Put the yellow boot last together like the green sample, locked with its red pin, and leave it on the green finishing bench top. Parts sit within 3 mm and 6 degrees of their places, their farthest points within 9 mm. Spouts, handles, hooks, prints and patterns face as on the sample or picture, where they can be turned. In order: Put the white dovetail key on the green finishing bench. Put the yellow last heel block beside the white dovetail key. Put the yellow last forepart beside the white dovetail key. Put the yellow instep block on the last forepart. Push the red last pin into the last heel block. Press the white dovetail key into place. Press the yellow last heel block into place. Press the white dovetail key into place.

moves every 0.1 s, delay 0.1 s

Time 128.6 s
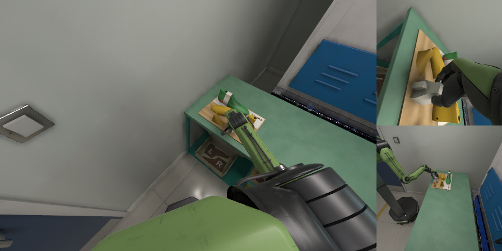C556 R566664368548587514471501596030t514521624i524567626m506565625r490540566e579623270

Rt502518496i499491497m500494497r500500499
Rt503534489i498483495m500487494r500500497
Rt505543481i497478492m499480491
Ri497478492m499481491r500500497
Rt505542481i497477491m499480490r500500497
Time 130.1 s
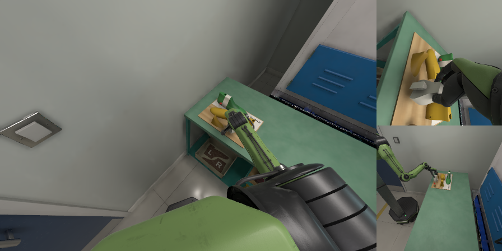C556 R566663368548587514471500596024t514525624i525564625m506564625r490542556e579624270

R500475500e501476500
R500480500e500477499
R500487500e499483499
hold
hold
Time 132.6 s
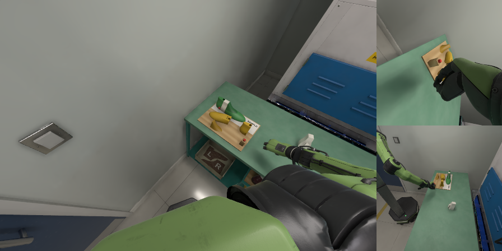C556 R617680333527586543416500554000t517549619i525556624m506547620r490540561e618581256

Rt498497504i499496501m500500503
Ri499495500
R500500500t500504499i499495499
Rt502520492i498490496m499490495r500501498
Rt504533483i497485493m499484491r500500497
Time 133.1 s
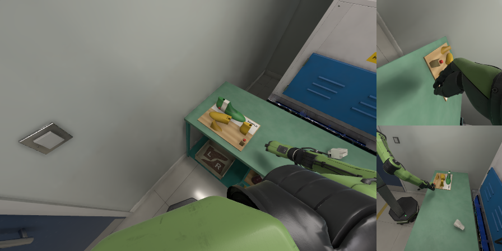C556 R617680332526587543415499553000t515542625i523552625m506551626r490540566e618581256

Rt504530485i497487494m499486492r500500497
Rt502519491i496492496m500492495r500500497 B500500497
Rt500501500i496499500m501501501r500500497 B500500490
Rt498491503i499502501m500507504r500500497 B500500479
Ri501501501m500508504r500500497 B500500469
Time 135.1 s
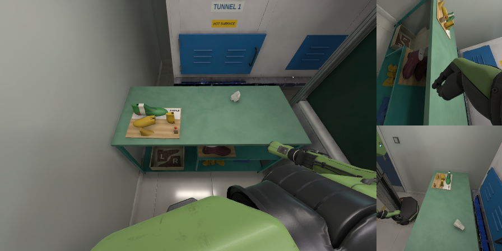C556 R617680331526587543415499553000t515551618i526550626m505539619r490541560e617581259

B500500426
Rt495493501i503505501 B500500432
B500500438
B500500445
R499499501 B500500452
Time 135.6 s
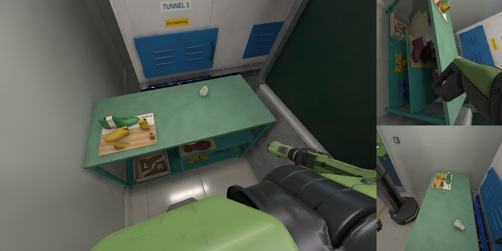C556 R617680331526587543415499553000t515550617i527550626m505538619r490541560e618581258

Rt494493502 B500500461
R498499501m496512508 B500500470
B500500479
B500500488
R499500500 B503500496
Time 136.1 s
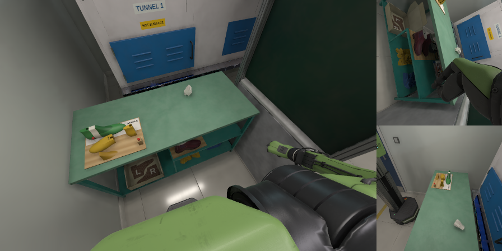C556 R617680332526587543415499553000t515550617i527550626m505539621r490541560e618581256

Ri502505501 B513500500
R499500501m499503501 B529500501
Ri500504501 B544500500
Rt496496502i500503501 B555500500
Ri499502501 B559500500
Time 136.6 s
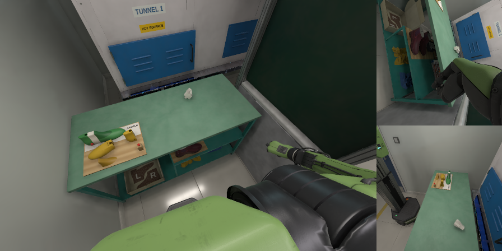C556 R617680332526586543415499553000t513547617i526551626m502548625r490541560e619581254

Ri499501500m500501500 B558500500
B552500500
Ri499499499 B541500500
Rt495488503m500503501r500499506 B526500500
Ri499499500 B510500501
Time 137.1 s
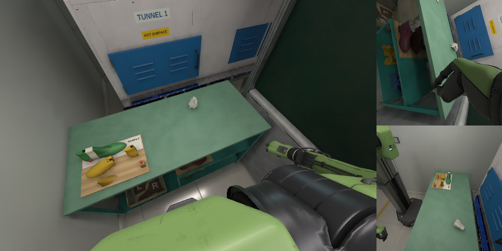C556 R617680331526587542415500553000t513547618i525552626m502548625r490541560e619581253

Rt495488503 B501500507
Rt499494502m501500500 B498500517
Rt502497502i500499500m502500500 B499500529
R498500503 B500500541
Rt504506498i498494497m501496497 B500500551
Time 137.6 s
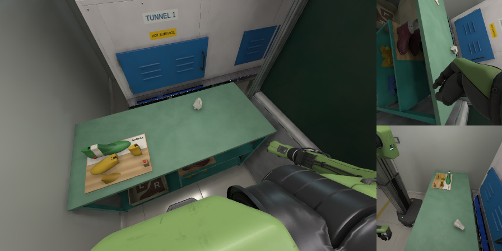C556 R617680332526587543415499553002t510534622i524551626m503551626r490540566e619581255

R498499502t505523491i496487494m500487492r500500497 B500500560
Rt507535482i494481490m499482488 B500500567
Rt506532482m497484489r500500497 B500500573
Rt504523488i497490495m496488492r500500497 B500500578
R499500501500499500500t503515493i498494497m497492495r500500497 B500500582
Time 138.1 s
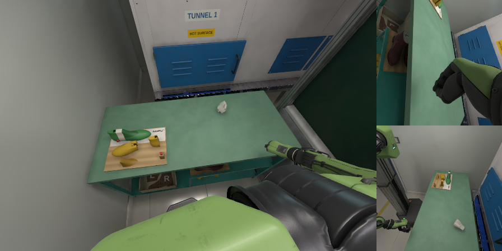C556 R617680332526587543415499553000t513542620i522544623m507548624r490540563e619581253

Rt502506497i500498499m497496498r500500497 B500500584
Rt502498500i503501501m498499500r500501497 B500500584
Rt501491502i503504502m501503502r500501497 B500500582
B500500579
Rt500496501i500501500m500501500r500501500 B500500575
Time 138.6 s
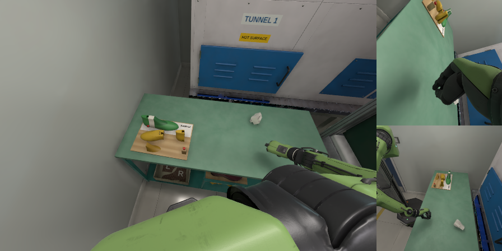C556 R616680332526587543415499552000t514537621i524548625m504549625r490541558e619581253

Rt502516494i497492496m500492495r500500501 B500500568
Rt505532484i495485491m499484489r500500501 B500500561
Rt506534481i495484490m499483488r500500499 B500500552
R500500499t504524487i496487493m499488492r500501497 B500500542
R501500499t502516492i499490496m498492495 B500500531
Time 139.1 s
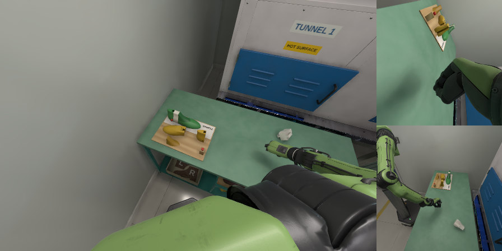C556 R616680332526587543415499552000t515543619i522547624m507546623r490542558e619581254

Rt501509496i500494498m497496498r500501498 B500500520
Rt499500499i500499500m497500500r500501498 B500500509
R501500499500501500500t498492502i499504502m497504502r500501498
Rt499490503i500504502m500504503r500501500
Rr500499503
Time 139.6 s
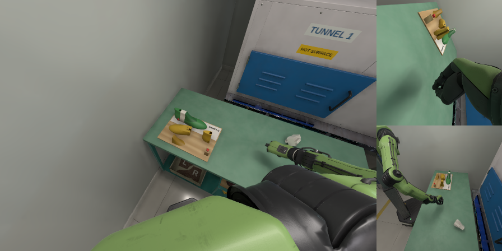C556 R617680332526587543415499553000t514538620i524550626m504550625r490544554e618581256

Rt501509496i498494497m500495497r500498505
Rt504527487i495487493m499486490
Rt506535481i495483490m499482487r500500501
Rt505525487i497489493m498488492r500501497
Rt504517492i500492495m497493496r500501497
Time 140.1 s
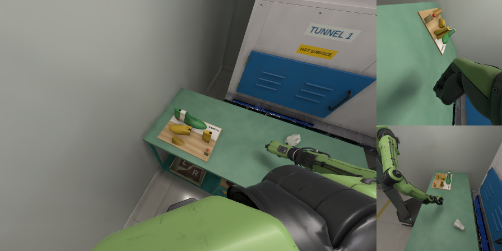C556 R617680332526587543415499553000t514542619i521546624m507546623r490542558e619581256

Rt502508496i501496498m497497498
Rt501499500i501501501m499500501r500501498
R504496503500500501500t500493502i500504502m502504502
R514489508500501504500t500481504i502519505m502519505r500499503
R523480514500502507500t499467505i504538504m501540505r500499507
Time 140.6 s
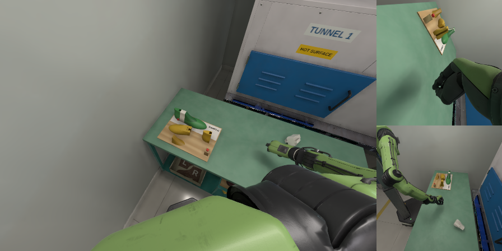C556 R618679332525587543415498553000t515541619i525549625m505548624r490544554e619581256

R530473518500503508500t500462503i503541501m501544501r500498507
R533469518500503509500t500472501i498529498r500499505
R533465517500504509500t500484500i497512498m500513497r500499505
R532462515500504509500t500494500i497509497r500499504
R531460514500505509500t500498500i499507497m500500499
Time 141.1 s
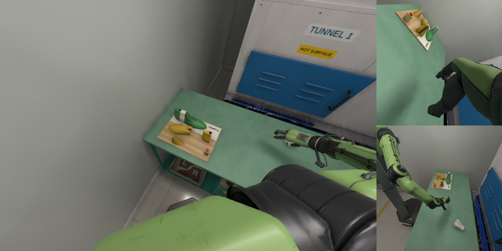C556 R633664341513590541419486558077t514499623i525589629m506595626r490541564e619575264

R530460512501505508500i500506497
R529458511501505508500t500501501
R528457509501506507500i500501499
R526456507501506507500i499499500m501499500
R524455506502506507500i499499500
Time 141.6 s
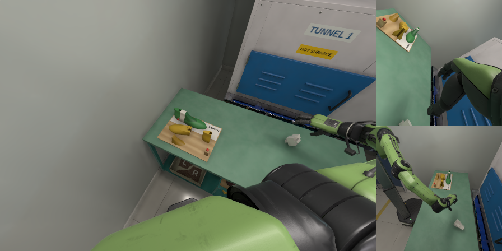C556 R648642347504591541428474564080t514499624i524594626m506594626r490540566e619570271

R523455505502507507500
R522454503502507507500
R520453502502507506500
R519452501502507506500
R518452500502507505500
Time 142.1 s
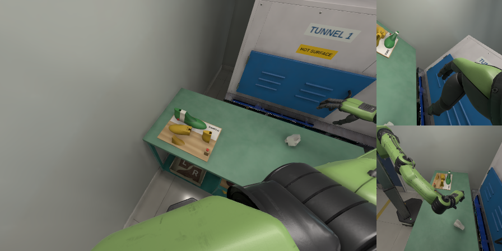C556 R660616349497590544441463572079t514499624i524593626m506594626r490540566e619564278

R516454500502507505500
R514457499503507505500
R510467498502506504500
R505482499
hold
